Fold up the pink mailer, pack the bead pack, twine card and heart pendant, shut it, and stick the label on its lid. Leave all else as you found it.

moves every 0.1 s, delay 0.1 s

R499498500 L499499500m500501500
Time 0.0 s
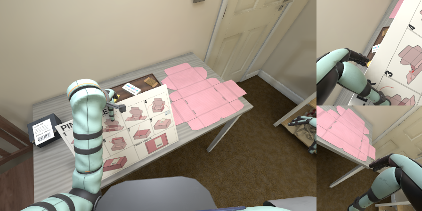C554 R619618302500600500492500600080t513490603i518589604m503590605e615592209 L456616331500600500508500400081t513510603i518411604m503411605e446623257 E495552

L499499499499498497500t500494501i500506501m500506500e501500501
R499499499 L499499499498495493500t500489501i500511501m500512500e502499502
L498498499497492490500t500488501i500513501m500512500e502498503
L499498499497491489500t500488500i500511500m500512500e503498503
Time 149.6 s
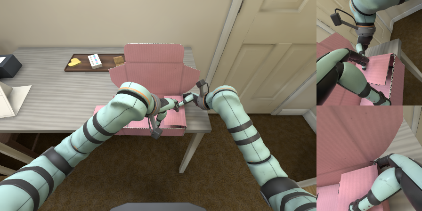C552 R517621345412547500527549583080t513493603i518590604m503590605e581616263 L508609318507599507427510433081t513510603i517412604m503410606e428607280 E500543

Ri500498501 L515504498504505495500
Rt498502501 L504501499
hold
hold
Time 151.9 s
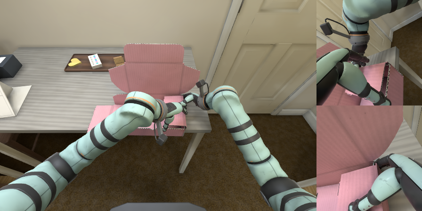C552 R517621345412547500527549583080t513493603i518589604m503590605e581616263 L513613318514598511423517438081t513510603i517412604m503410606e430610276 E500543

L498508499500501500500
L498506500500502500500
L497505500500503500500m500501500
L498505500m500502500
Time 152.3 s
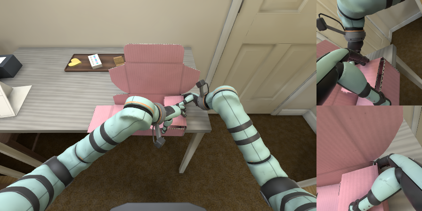C552 R517621345412547500527549583080t513493603i518589604m503590605e581616263 L512616318515598511422519440081t513510603i517411604m503408605e428612274 E500543

hold
Rt499501500 Lm500504501
Lm500505501
Ri499500500
Rt500501500 Lm500506502
hold
Li501499500
Lm500507502
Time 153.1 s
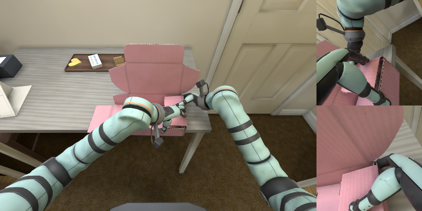C552 R517621345412547500527549583080t513494603i517589604m503590605e581616263 L512617318515598512422519441081t513510603i518411604m504408604e427612274 E500543

hold
Lm500508503
Lm500509503
Ri500499500 Li499500500
hold
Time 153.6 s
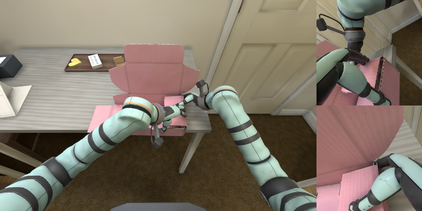C552 R517621345412547500527549583080t513494603i517589604m503590605e581616263 L512616318515598512422520441081t513510603i518410604m504408605e427612274 E500543

Rt501500500 Lm500510502
hold
Ri500501500
Lm499511502
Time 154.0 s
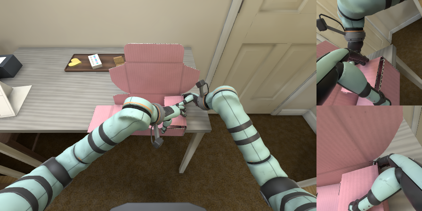C552 R517621345412547500527549583080t514493603i517588604m503590605e581616263 L512616318516598512422520441081t513510603i517410604m504408605e427612274 E500543

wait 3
Rt499501500 Lm500511502
hold
Lm500512501
Ri501498501
hold
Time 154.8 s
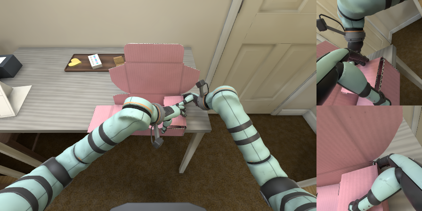C552 R517621345412547500527549583080t514493603i518590604m503590605e581616263 L512616318516598512422520441081t513510603i517410604m503410605e427612274 E500543

hold
Lm501511502
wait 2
Rt498501500
Ri499499500 Lm501511503
hold
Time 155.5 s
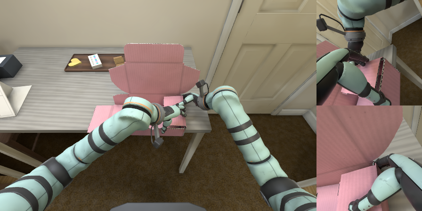C552 R517621345412547500527549583080t514494603i518589604m503590605e581616263 L512616318515598512422520441081t513510603i517410604m503410605e427612274 E500543

hold
Lm501512502
L499504500
Ri501502499
R500497500i501503499
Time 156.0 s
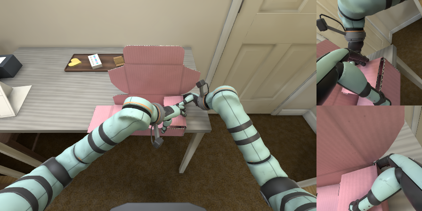C552 R517621345412547500527549583080t513494603i517587605m503590605e581616263 L512616319516598512422520441081t513510603i517410604m503410605e427612274 E500543

R504493501
R511489502i500504499
R520486500t500497501i500502499
R525485497503497499500t501509502i500495500m500495500e515494498
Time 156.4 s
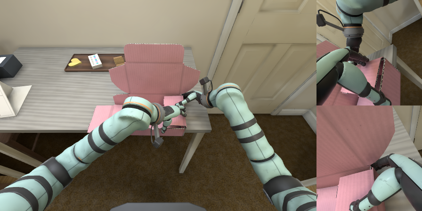C552 R522617346412547500527549583080t512494603i518589604m503590605e584614264 L512616319516598512422520441081t513510603i517410604m504410605e427612274 E500543

R523487495509490495500t501516501i500489501m500489500e516494496
R518490494514483492500t501515501i500485501m500487501e516494497 Lt499500500
R512492493517480491500t500510500i500486501m500487501
R508494493519478490500t500504500i500489500m500488500 Lm501511501
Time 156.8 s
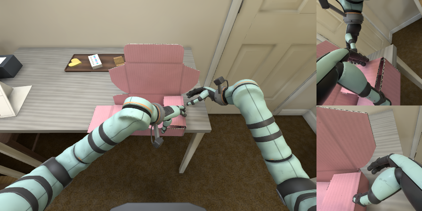C552 R530613344417555493514533593057t513508605i518576605m504579605e590612263 L512616319516598512422520441081t513511603i517410604m503410605e427612274 E500543

R507494493519477489500i500496500m500495500
R507494492519477489500t500501500i500497500m500495500
R507494492519478490500t500504500i500498500m500499500
R508495492519478490500t500499500i500499500e504497499
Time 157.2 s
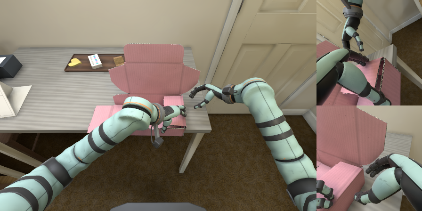C552 R534612340432572485483504599046t513511605i518568605m504570606e595610262 L512616319516598512422520441081t513511603i517410604m504411605e427612274 E500543

R507495491519477490500t500499500m500499500e503497500
R506495491519477490500t500499500m500498500e504496502
R505495492519477490500e503496503
R502495494519477491500 Lm501511502
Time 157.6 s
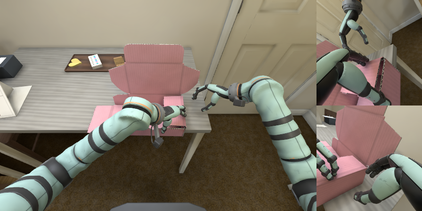C552 R538611337449585488449481584044t513511605i518568605m504568606e597609261 L512617319515598512422520441081t513511603i517410604m503410605e427612274 E500543

R496495497518476493500
R489496500517474495500
R483497502516473497500
R480497504516473498500e482497522
